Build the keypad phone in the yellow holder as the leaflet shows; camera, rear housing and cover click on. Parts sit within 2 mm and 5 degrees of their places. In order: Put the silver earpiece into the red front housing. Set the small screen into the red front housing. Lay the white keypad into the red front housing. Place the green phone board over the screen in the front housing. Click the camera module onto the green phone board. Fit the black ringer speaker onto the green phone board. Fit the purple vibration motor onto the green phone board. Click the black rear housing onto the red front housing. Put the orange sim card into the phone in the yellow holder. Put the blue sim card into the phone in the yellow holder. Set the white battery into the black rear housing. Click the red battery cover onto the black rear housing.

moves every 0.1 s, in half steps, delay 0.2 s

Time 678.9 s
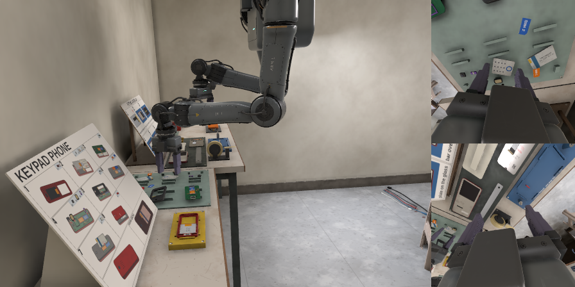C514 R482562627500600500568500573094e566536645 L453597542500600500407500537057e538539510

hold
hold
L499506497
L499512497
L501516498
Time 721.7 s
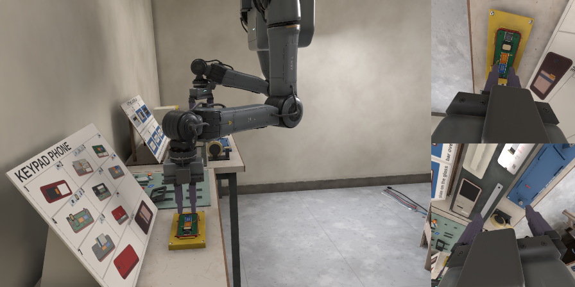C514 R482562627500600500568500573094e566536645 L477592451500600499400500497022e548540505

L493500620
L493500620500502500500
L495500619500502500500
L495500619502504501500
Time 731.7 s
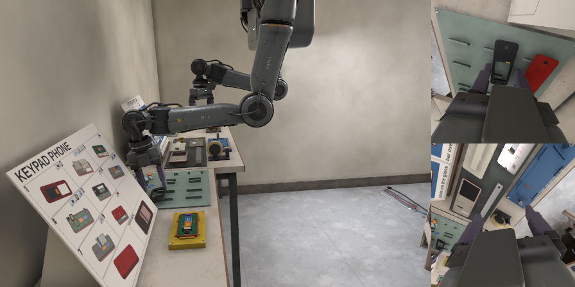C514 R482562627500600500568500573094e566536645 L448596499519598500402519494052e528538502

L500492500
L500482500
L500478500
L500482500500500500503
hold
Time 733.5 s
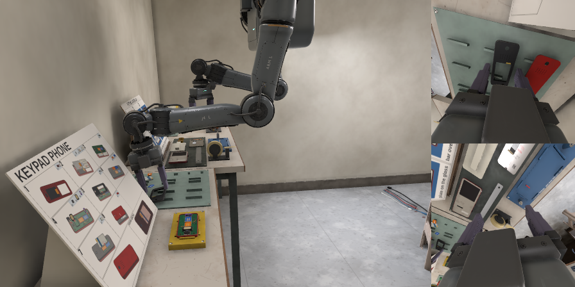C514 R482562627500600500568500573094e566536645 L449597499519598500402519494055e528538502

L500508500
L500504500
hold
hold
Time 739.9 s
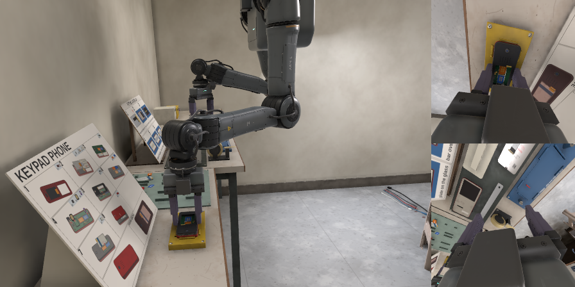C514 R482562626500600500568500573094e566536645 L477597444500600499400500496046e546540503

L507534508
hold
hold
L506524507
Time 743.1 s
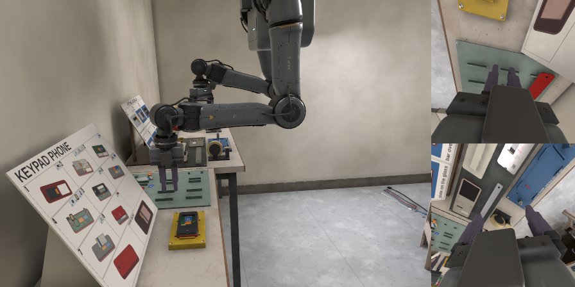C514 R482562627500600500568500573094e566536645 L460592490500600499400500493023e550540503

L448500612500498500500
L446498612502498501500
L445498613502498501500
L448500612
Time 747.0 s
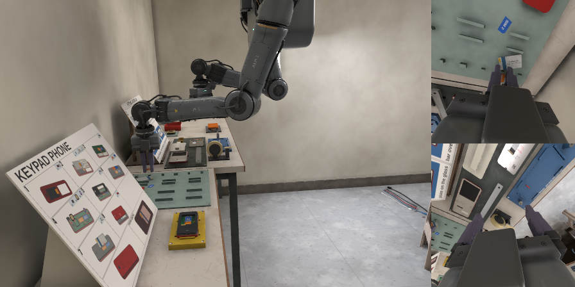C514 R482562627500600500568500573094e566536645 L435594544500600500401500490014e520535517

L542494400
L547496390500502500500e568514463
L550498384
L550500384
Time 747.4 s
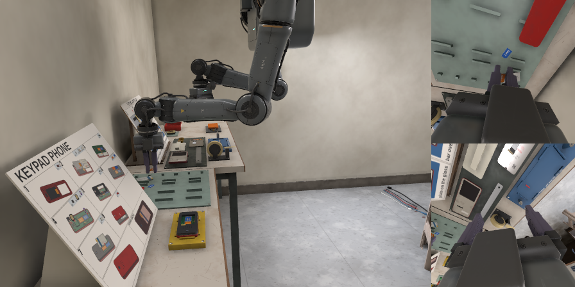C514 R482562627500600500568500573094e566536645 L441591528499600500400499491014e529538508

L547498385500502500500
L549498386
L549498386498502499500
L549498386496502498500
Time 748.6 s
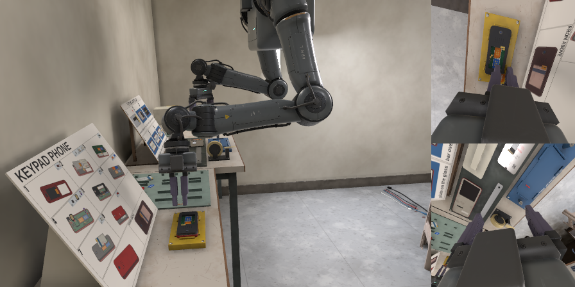C514 R482562626500600500568500573094e566536645 L473590450501593463400499496014e562533475

L508514484
L503508495
hold
hold
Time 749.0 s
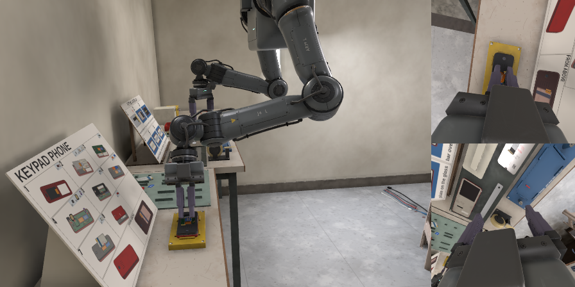C514 R482562627500600500568500573094e566536645 L478592439502588452400500496014e565528466

L499500502
hold
hold
hold
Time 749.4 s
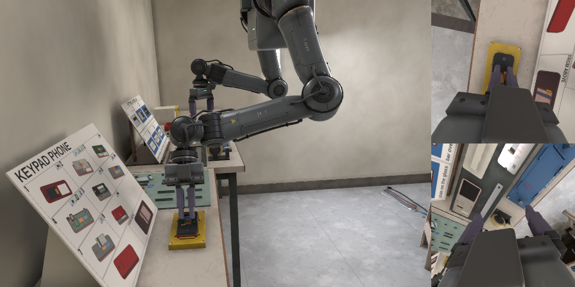C514 R482562627500600500568500573094e566536645 L477593439502588452400500496014e565528466

L502504501497500501500
L502508501
L502508501
L499508502
L499506502
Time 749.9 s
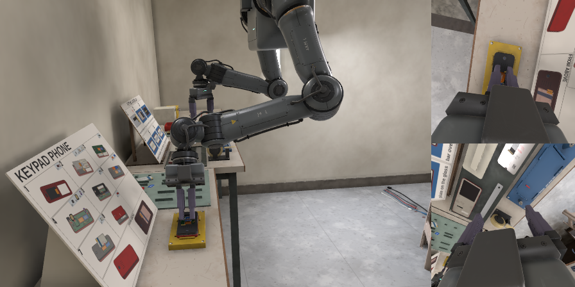C514 R482562627500600500568500573094e566536645 L478594439501587451400499496014e565527465

L500504500
L500502500
hold
hold
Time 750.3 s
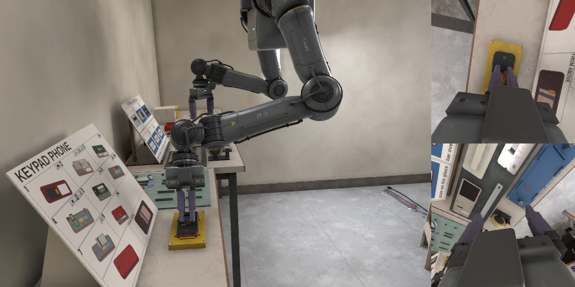C514 R482562627500600500568500573094e566536645 L478595440501587451400499496014e564527465

hold
hold
L500500500500500500506
hold
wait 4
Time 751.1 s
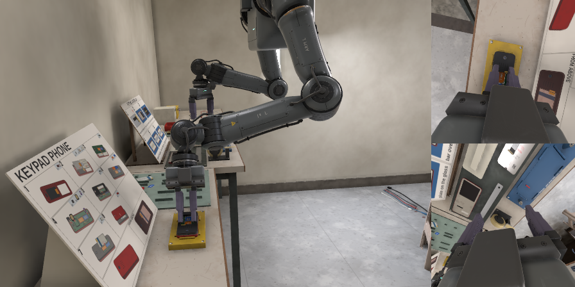C514 R482562627500600500568500573094e566536645 L478595440501587451400499496020e564527465

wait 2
L500492500
L499484502
L495482511504506495500
L489486528511516492486
L476490555521530488500
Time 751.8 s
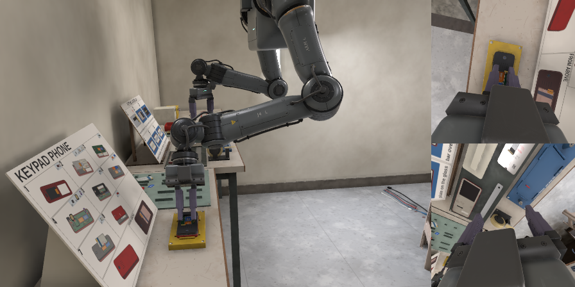C514 R482562627500600500568500573094e566536645 L477593440501587451400499496020e564527465

L466496577528544482500
L456500599536558479500
L451502610542568482500
L450504616542572486500
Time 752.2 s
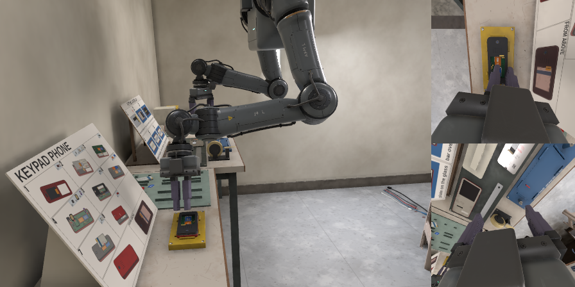C514 R482562626500600500568500573094e566536645 L473591451501593464402508519009e562533476

L453504615539572492500
L453502610527574495500
L451500610512574497500
L452500603503572499500
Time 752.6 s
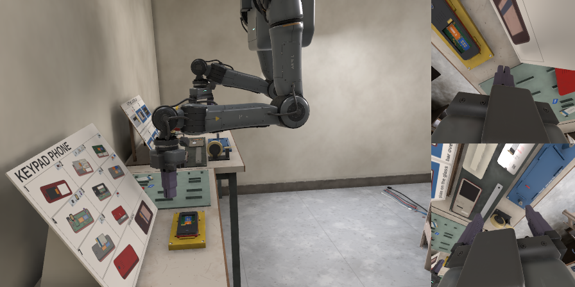C514 R482562627500600500568500573094e566536645 L462592476500600494426504568002e550540503

L450500602502572501500
L451502605502574501500
L452502603500572500500
L457506592500564500500
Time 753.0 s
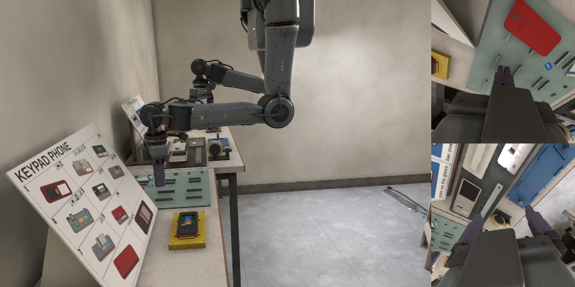C514 R482562626500600500568500573094e566536645 L451592499500600500474500597002e541540508

L464512578500554500500
L474520556500540500500
L484524534502524501500
L493520514503510499500
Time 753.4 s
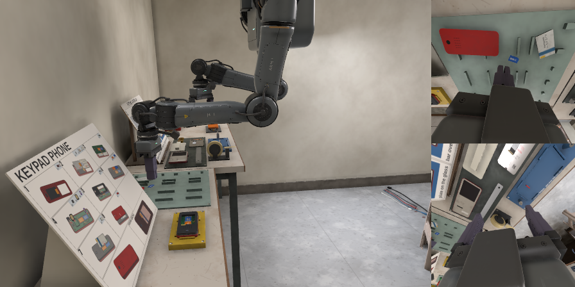C514 R482562627500600500568500573094e566536645 L442593520500600499523501597002e531539509

L498512504
L500504500500500500500
hold
hold
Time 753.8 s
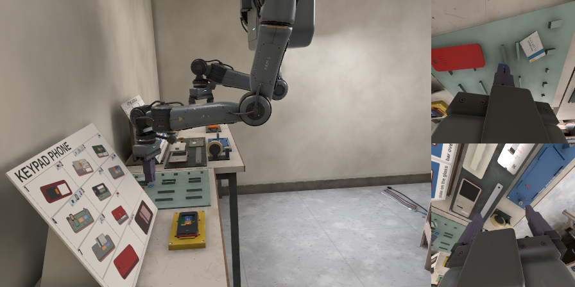C514 R482562627500600500568500573094e566536645 L440597524500600500534500594002e527538510

L500510500
L500518500
L500520500
L500516500
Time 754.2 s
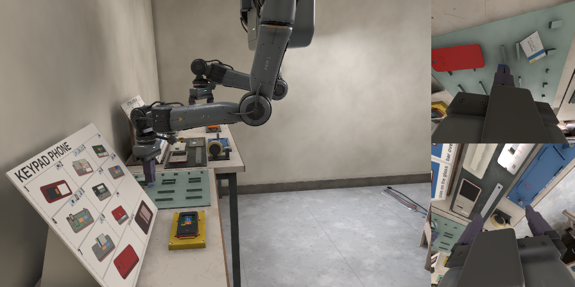C514 R482562627500600500568500573094e566536645 L440598524500600500534500594002e527538509

L500512500
L498508499
hold
L503504499
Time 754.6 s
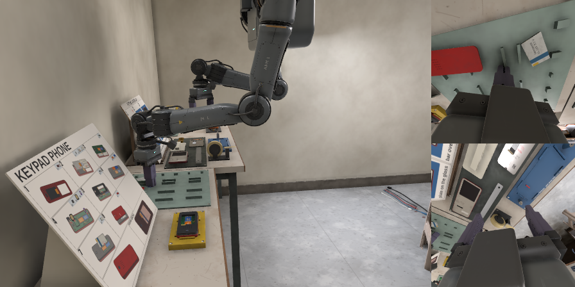C514 R482562627500600500568500573094e566536645 L440602524500600500534500594002e527538508

L507504499500494500500
L515504496500484500500
L525504494500476500500
L532504493500470500500
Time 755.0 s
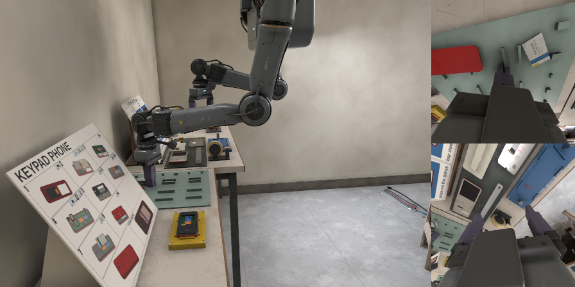C514 R482562627500600500568500573094e566536645 L440602524500600500531500595002e528538508

L534504494500466500500
L534504494500464500500
L534504494499464497500
L535504492499466497500
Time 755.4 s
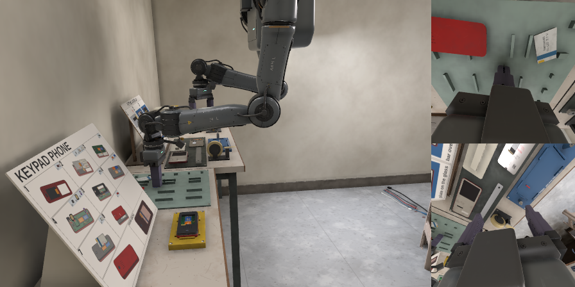C514 R482562626500600500568500573094e566536645 L446602523499600500508500600002e534539508

L534504494500466500500
L534504494500466500500
L534504494500466500500
L532504493500464500500
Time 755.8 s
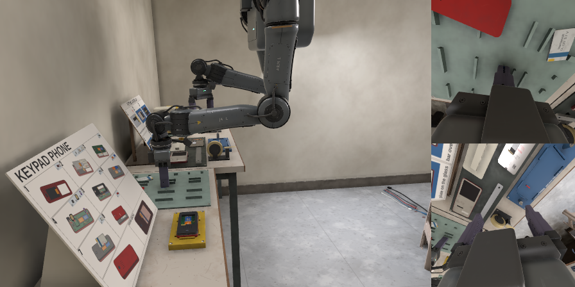C514 R482562626500600500568500573094e566536645 L453602521499600500482500598002e541540507

L534504494501464498500
L534504494501466498500
L532504493500466500500
L533504491498466499500
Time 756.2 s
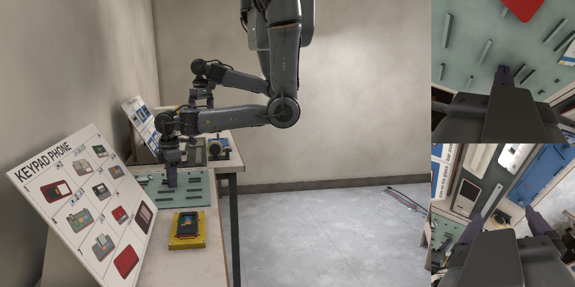C514 R482562626500600500568500573094e566536645 L459602520499600500457500590002e548540507

L535504492501466498500
L534504494501466498500
L533504496500464500500
L533504496500466500500
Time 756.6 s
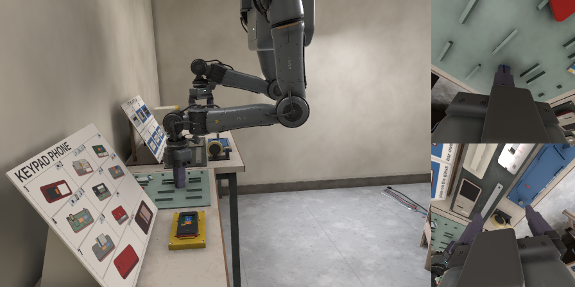C514 R482562626500600500568500573094e566536645 L466602518500600500436499577002e555540505

L534504494500466500500
L532504493501466498500
L532504493501466498500
L534504494500464500500
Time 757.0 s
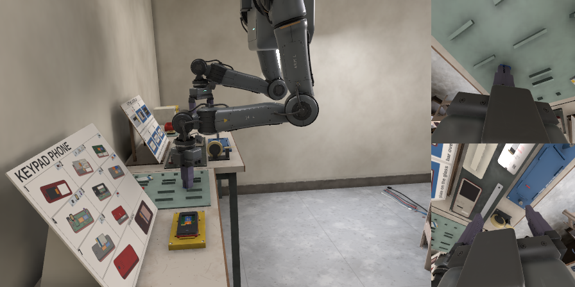C514 R482562627500600500568500573094e566536645 L473602517499600500418499557002e561539504

L534506494498464499500
L534506494501466498500
L534504494501466498500
L536506495500466500500
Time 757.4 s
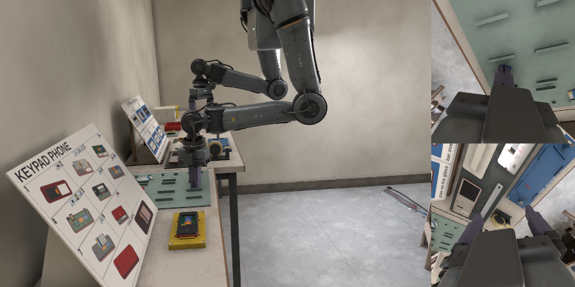C514 R482562626500600500568500573094e566536645 L479602516499600500406499534002e567538502

L535506492500466500500
L534506494501466498500
L529506496499472497500
L521506497499480497500
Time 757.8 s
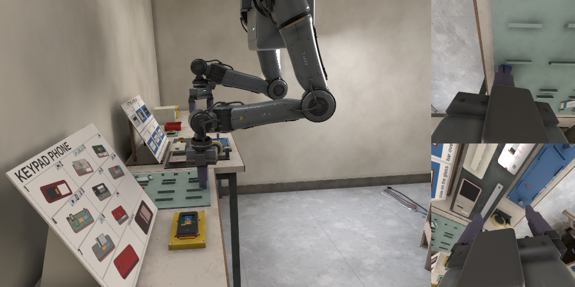C514 R482562626500600500568500573094e566536645 L486602514499600500400499509002e573536502

hold
L507504499
L504500500
L504496502500500500500
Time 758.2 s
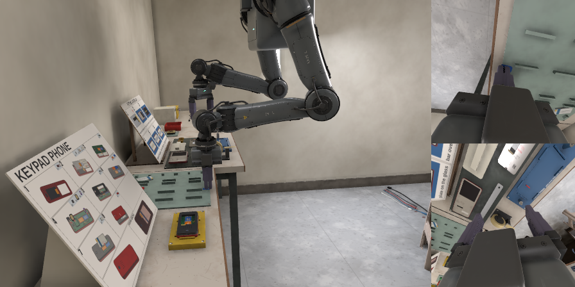C514 R482562626500600500568500573094e566536645 L489602513500600500400500497002e576535501

L502488501
L500482500e507496494
L498486499e505498498
hold
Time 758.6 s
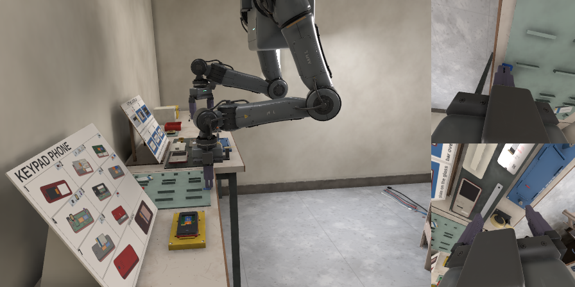C514 R482562627500600500568500573094e566536645 L489600514500600500400500497002e576535500

hold
hold
L500490500
L500478500
L502474501500508500500
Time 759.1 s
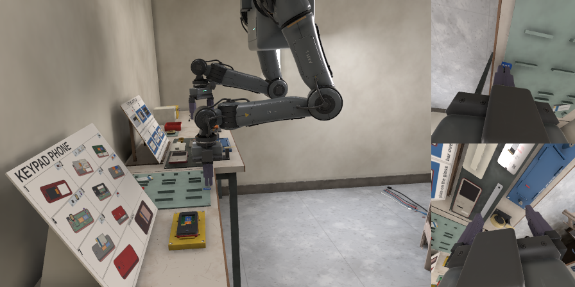C514 R482562627500600500568500573094e566536645 L489599513500600500400500497002e577534499

L502474501500520500521
L504480500500538500500
L504488500500554500500
L506494501501568498500
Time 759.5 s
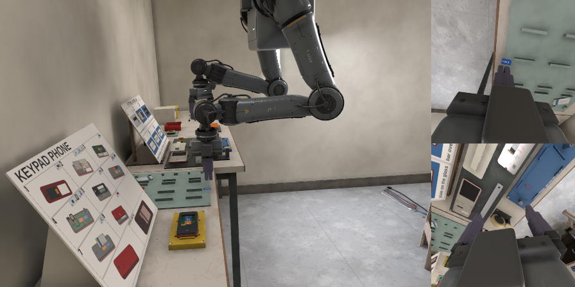C514 R482562627500600500568500573094e566536645 L489594514500600500400500504002e577534496

L508498502501578498500
L509500500500582500500
L509500500500582500500
L509500500500582500500
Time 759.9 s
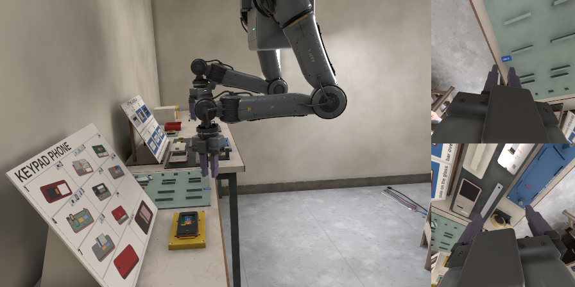C514 R482562627500600500568500573094e566536645 L491592514500600500414500551023e580533499

L508502502500582500500
L506508501500574500500
L505514498500562500500
L504520500500544500500
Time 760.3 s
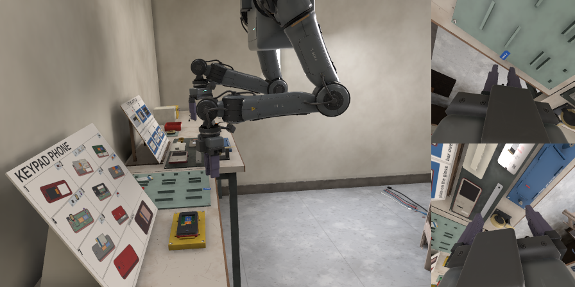C514 R482562627500600500568500573094e566536645 L493592514500600500460500592023e582532502

L504524502500528500500
L502518501
L500510500
L500504500500500500500
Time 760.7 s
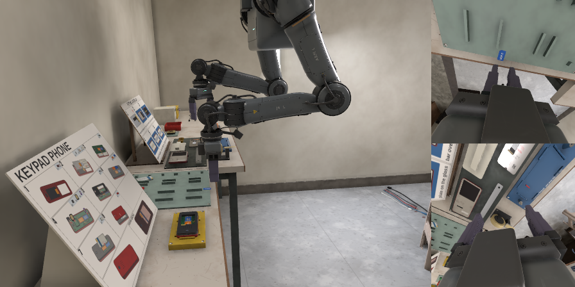C514 R482562627500600500568500573094e566536645 L494596514500600500495500600023e583532503

hold
hold
L500492500
L498482499
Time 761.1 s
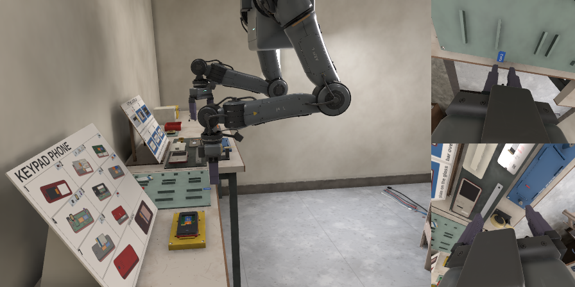C514 R482562627500600500568500573094e566536645 L494597514500600500496500600023e583532503

L495478497
L489482495500500500483
L479492493
L474502490
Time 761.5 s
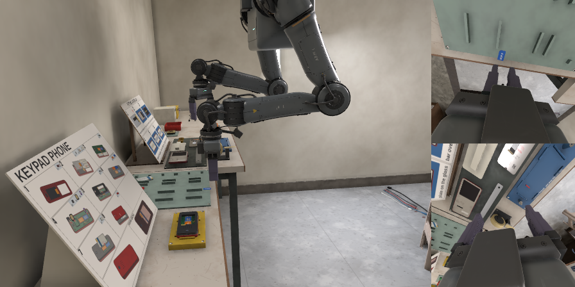C514 R482562627500600500568500573094e566536645 L493594513500600500496500600023e583532504

L476514491
L486522493
L493518497
L498510499
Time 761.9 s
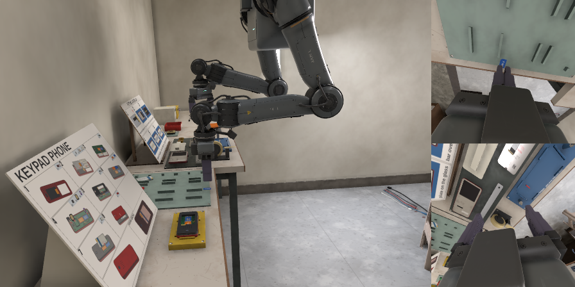C514 R482562627500600500568500573094e566536645 L488595512500600500496500600003e579534506

L500506500
L500502500
hold
hold
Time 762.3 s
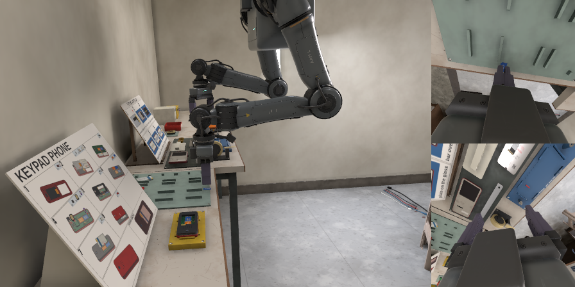C514 R482562627500600500568500573094e566536645 L488598511500600500496500600003e577535506

L500510500
L500518500
L500520500
L500516500
L500512500
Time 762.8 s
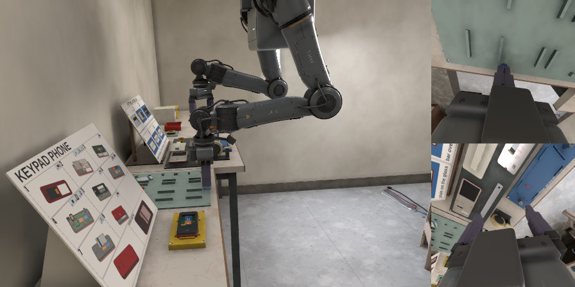C514 R482562627500600500568500573094e566536645 L488599511500600500496500600003e577535505

L500506500
L500504500
hold
L502504501500496500500
L506504501500492500500
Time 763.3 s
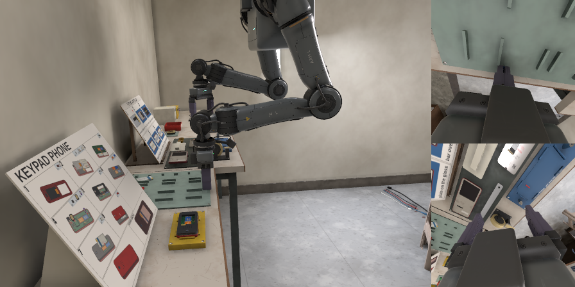C514 R482562626500600500568500573094e566536645 L488602511500600500496500600003e577535505

L511504501500490500500
L511504501500492500500
hold
L506504501501498498500
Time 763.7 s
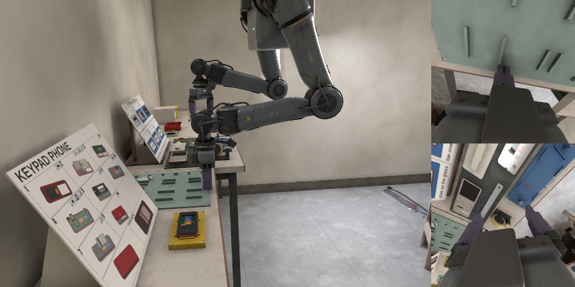C514 R482562626500600500568500573094e566536645 L488602511500600500491500600003e578534504

L504500500
L504496500
L502488501
L500480500
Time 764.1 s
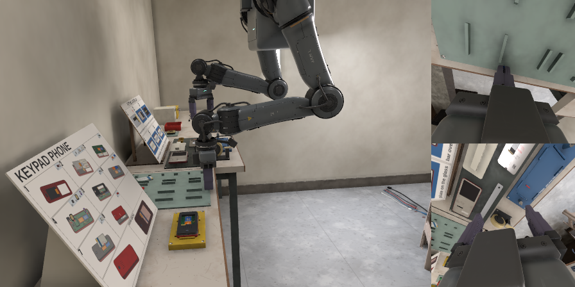C514 R482562627500600500568500573094e566536645 L489602511500600500489500599003e578534505

L500486500
hold
hold
L500490500
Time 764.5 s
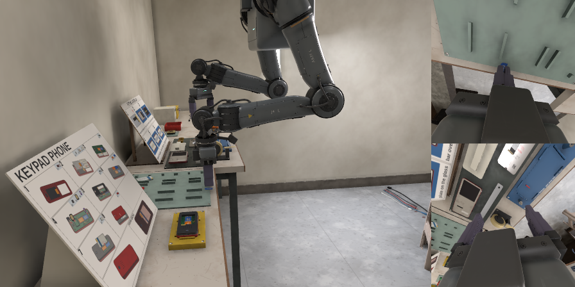C514 R482562627500600500568500573094e566536645 L489599511500600500489500599003e579534506

L500478500
L504474500500502500500
L506476501500504500520
L515488500500506500500
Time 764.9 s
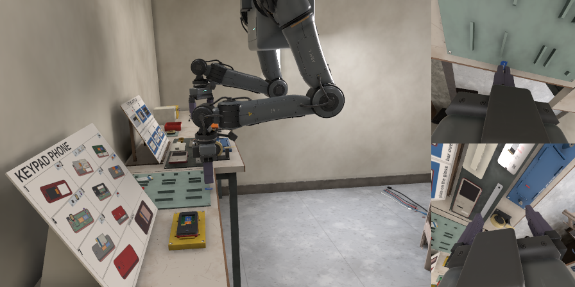C514 R482562627500600500568500573094e566536645 L489596511500600500489500599003e579534506

L520500500500508500500
L518514500500508500500
L511522501
L504518500500502500500
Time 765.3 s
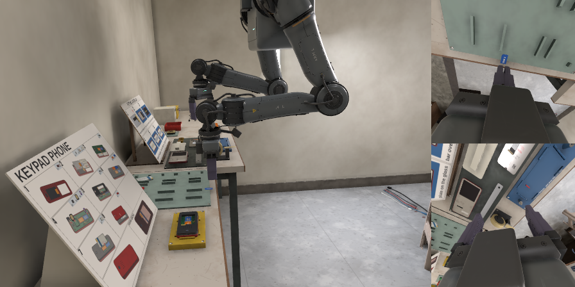C514 R482562627500600500568500573094e566536645 L493594512500600500494500600010e582533506

L502510501
L500504500
hold
hold
